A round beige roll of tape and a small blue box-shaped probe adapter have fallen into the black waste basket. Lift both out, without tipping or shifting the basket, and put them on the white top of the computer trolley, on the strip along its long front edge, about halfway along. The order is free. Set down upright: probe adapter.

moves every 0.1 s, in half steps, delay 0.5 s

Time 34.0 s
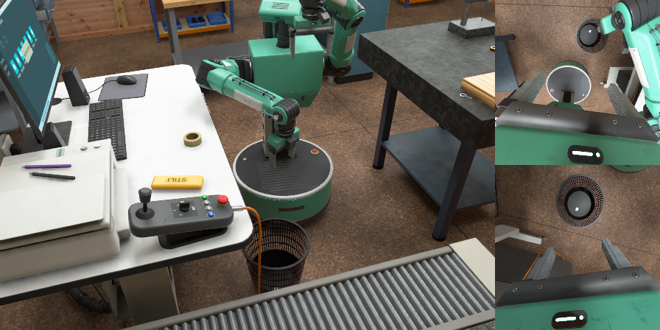C537 R522728550495600508577498564082e457666613 L545640584499600500401499489110e589628654

R527624490504504498500e545584485
R519624489506502498500e547594487
R513626487506500500500e550600495
R505626488506500500500e552606500
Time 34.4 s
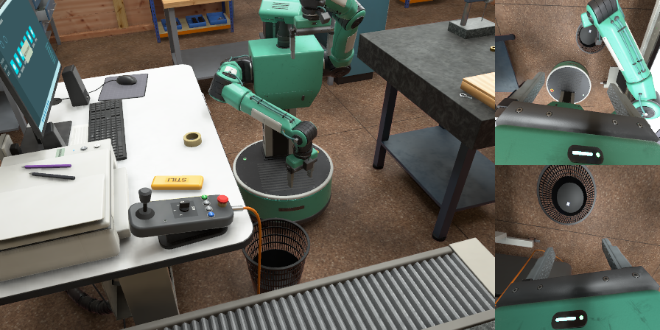C537 R538752550498600507583498556082e468677607 L545640584499600500401499489110e589628654

R497626488506502500500e551606509
R489624491504506500500e553606512
R482626495502510502500
R472624502502512502500
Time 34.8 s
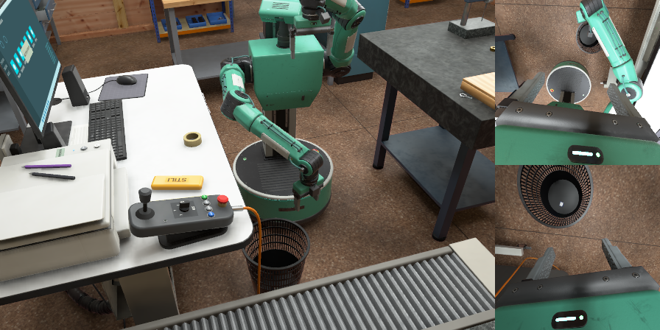C537 R543779548499599512584494553082e478694604 L545640584499600500401499489110e589628654

R461618511500518502500
R453614519496524504500
R444606526494528504500e466550508
R440598532492530505500e448534502
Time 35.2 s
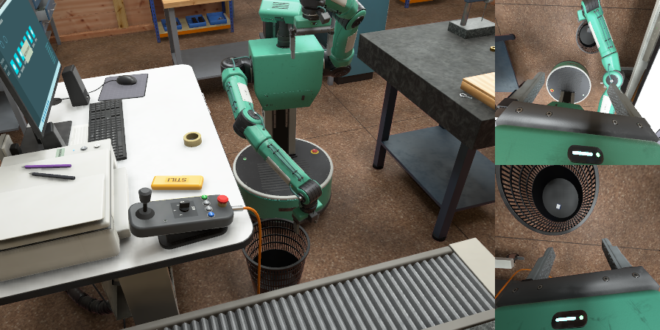C537 R542808545500599517586492550082e489717605 L545640584499600500401499489110e589628654

R434590537490532505500e432534501
R439586540490532505500e434538509
R444578534492530503500e453536513
R454572531492526503500
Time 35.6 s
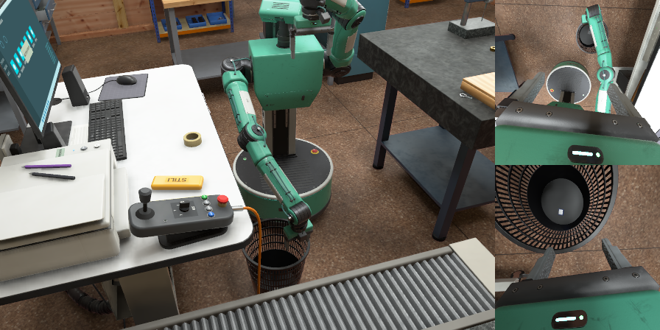C537 R534835548500599517593494537082e492736610 L545640584499600500401499489110e589628654

R469556520494518502500
R485538511498508500500
R494518506
R498504502
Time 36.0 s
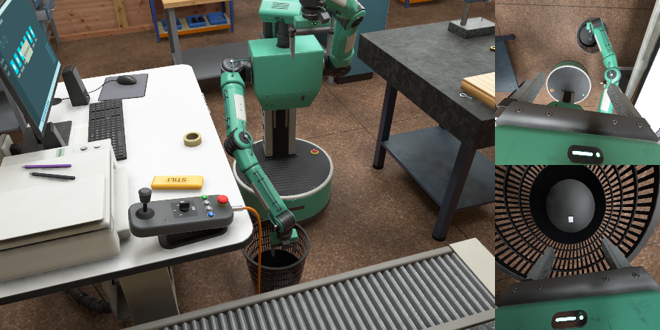C537 R520855556500599510599499514082e478743611 L545640584499600500401499489110e589628654

R500498502498500500500
hold
hold
hold
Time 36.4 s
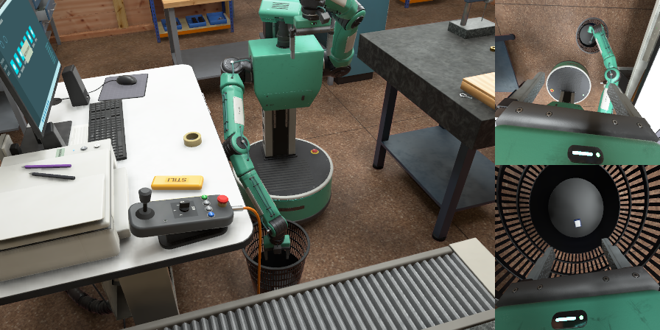C537 R514867559500600507600500502082e474751614 L545640584499600500401499489110e589628654

hold
R500498500 L500502504
R500506500e508514503 L500508504e498514494
R500518502e508526501 L502518504e496526494
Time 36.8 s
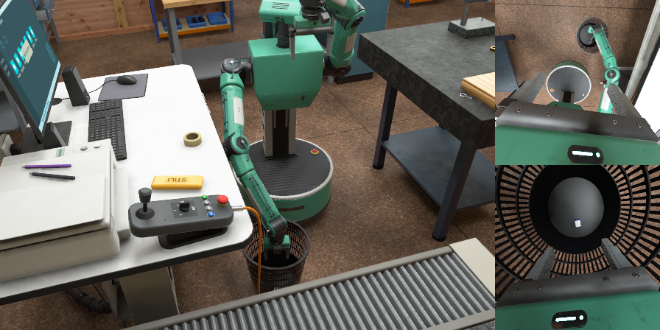C537 R514867559500600507600500502082e474751614 L545640584499600500401499489110e589628654

R500528502e504536502 L502530502e496538494
R500536502e506544504 L500538502e498544494
R498546502e513554507 L500546502e504544496
R500546502e515556509 L502548502e508542495
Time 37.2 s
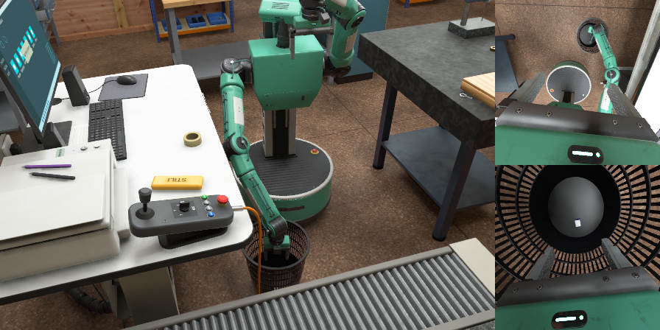C537 R514867559500600507600500502082e474751614 L545641584499600500401499489110e589628654

R500536500e508546505 L502538504e502542496
R500532500e506542502 L502534504e498542496
R500536502e506544504 L500536504e498542496
R500536502e506544504 L502538502e496544494
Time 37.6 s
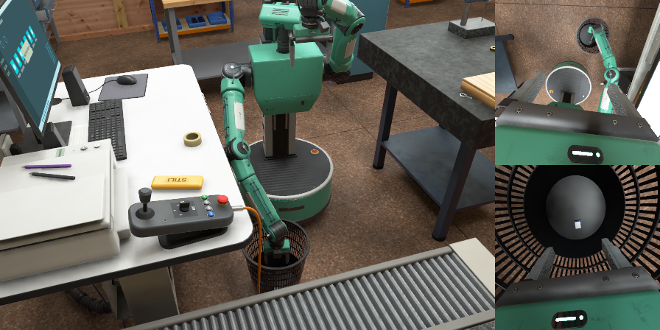C537 R514875559500600507600500502082e475757614 L545649584499600500401499490110e589634654

R500532502e502542502 L502534502e494544494
R500532502e502540502 L500534504e494544494
R500536502e506544504 L500538504e498544494
R500536500e506544504 L502538502e498544494
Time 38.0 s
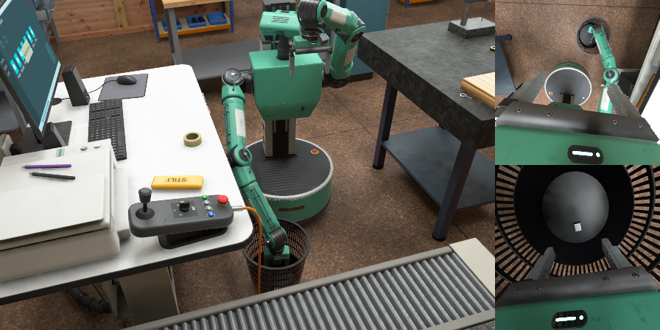C537 R514884559500600507600500502082e476767615 L545658584499600500401499489110e590642654

R500538502e506546504 L502538502e498544494
R500534502e504544502 L500536504e496544494
R500536502e504544502 L500538502e496544496
R498536500e506544504 L500538502e496544496
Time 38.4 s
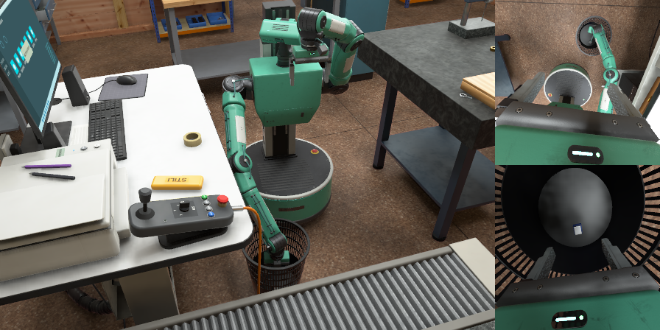C537 R514893559500600507600500502082e475775615 L545666584499600500401499489110e590651654

R500536502e506544504 L500536502e498544494
R500534502e504542502 L502534504e498542494
R500534502e504542502 L502536504e498542496
R500532500e502542502 L500536502e496544496
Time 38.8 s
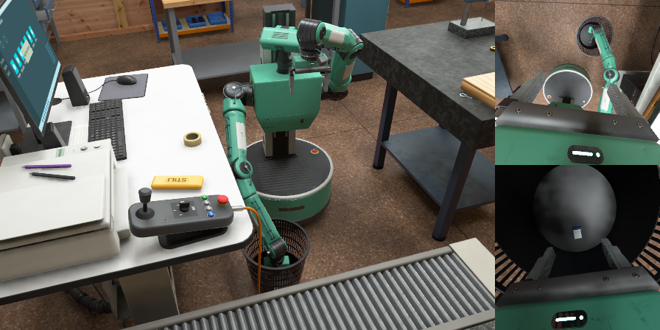C537 R514901559500600507600500502082e476784615 L545675584499600500401499489110e590659654

R500534500e504542502 L500534502e496544494
R500532500e504540500 L500534502e496544494
R500526502e498534498 L502530502e490544495
R498516500e494524496 L502518502e486538495
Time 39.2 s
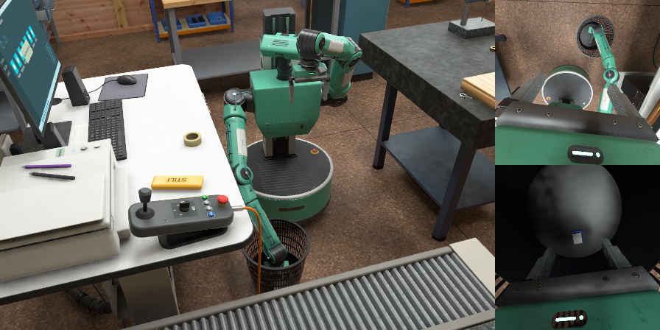C537 R514911559500600507600500502082e476795615 L545685584499600500401499489110e590670654

R498506500e500514498 L500508504e492522495
Le498508494
hold
R500500502
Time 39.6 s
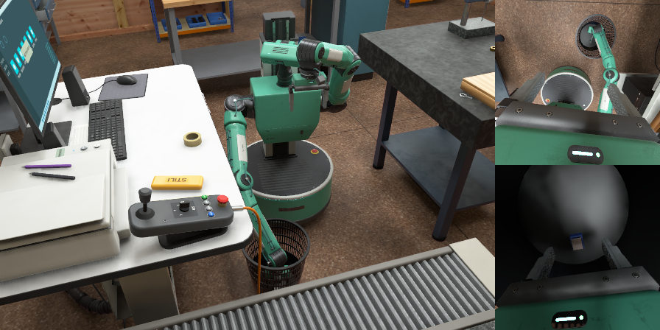C537 R514918559500600507600500502082e475802614 L545692584499600500401499489110e589679654

hold
R500500502
R500506502 L500498502
R502514502
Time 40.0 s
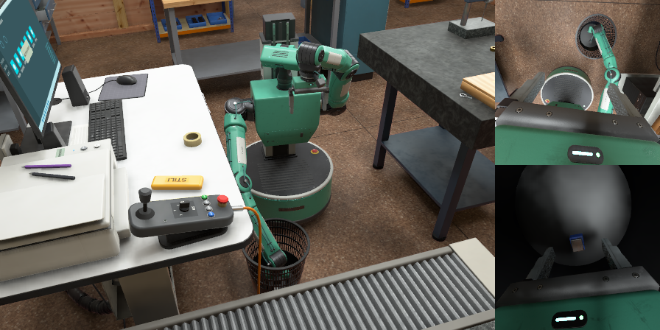C537 R514919559500600507600500502082e474803613 L545693584499600500401499489110e589681654

R502524500500502500500
R502530498
R502528500
R500520500
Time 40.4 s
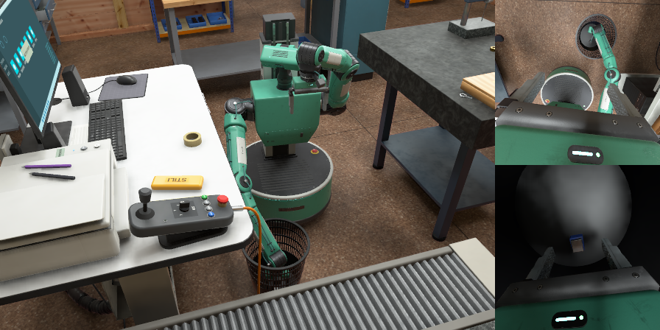C537 R514920559500600507600500502082e475804614 L545693584499600500401499489110e589681654

R500510502
hold
R500498502
hold
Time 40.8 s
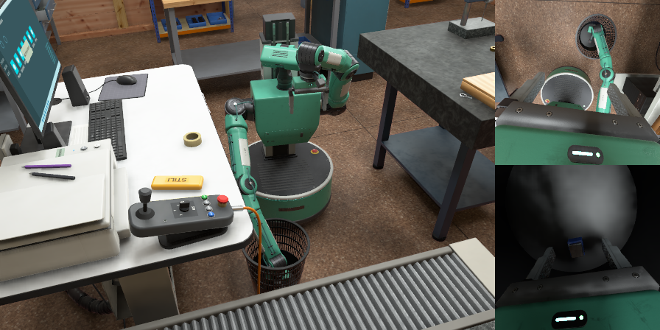C537 R514926559500600507600500502082e482812619 L545693584499600500401499489110e588681654

R500498502500500500460
R500496502500500500460
R500496502500500500460
hold
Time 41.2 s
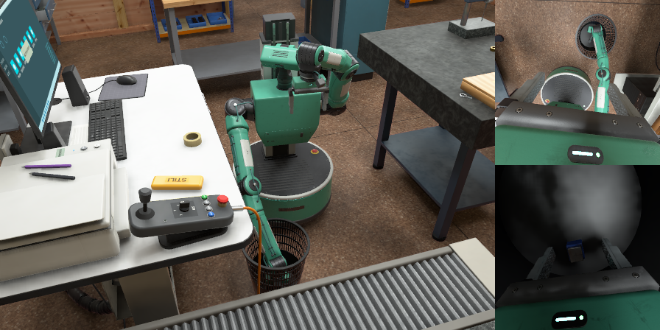C537 R514928559500600507600500501082e485814621 L545693584499600500401499489110e588681654

hold
R498498502500500500460
R498498502500500500460
R500496502500500500467
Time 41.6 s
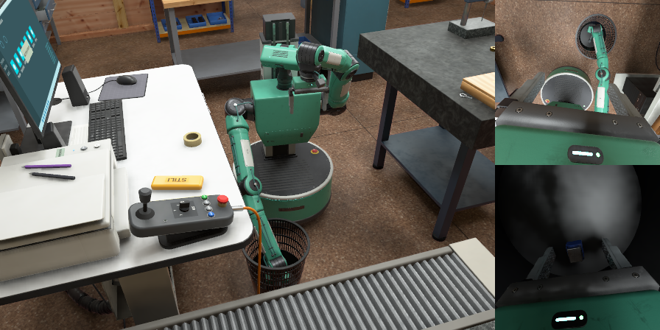C537 R515928559500600507600500502082e485814621 L545693584499600500401499489110e588681654

hold
hold
hold
R498496502
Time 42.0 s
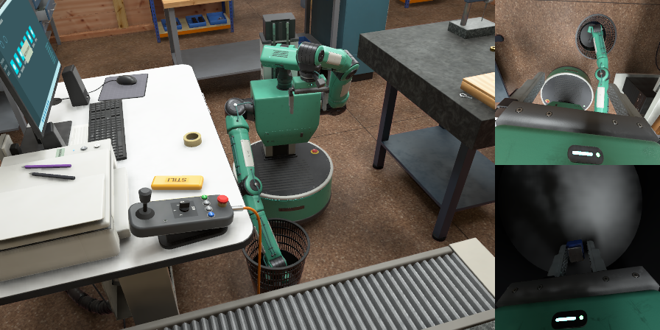C537 R514928559500600507600500502025e486815622 L545693584499600500401499489110e588681654

R498494502
R498488502e502494502 L500492502e498496496
R500480502e506486504 L500482502e498486496
R500470504e508476503 L500470504e500476496
